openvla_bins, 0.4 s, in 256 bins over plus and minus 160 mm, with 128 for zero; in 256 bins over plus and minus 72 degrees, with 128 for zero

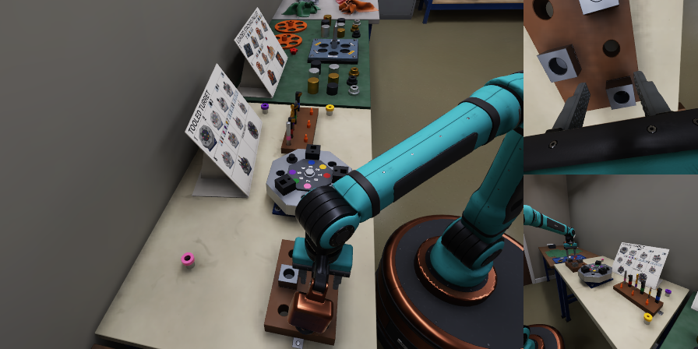R 126 230 696, 8 71 70, 97 10 -21, 58. Camera 1573, -7 -72 -69

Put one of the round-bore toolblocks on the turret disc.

127 155 121 128 128 128 134
